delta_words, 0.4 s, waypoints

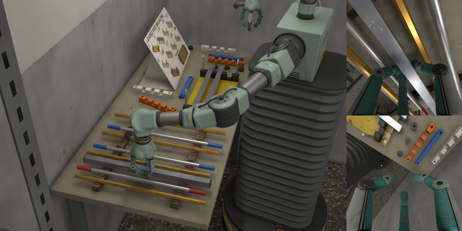R 388 884 2010, 0 100 0, 23 0 97, 45, tips 0 -30 147, 27 15 146, -26 16 147. L -110 1087 1154, 0 100 0, 29 0 96, 15, tips 0 26 146, 3 -9 143, -7 -9 142. Base. Camera 1119, 0 58 81, 100 0 0

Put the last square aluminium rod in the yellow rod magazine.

R right 0 tipaway 0 close 1t500499500i500500500m500500500 L right 5 up 102 away 7 cw 1 close 2t500470484i477520477m522517481 B500500500
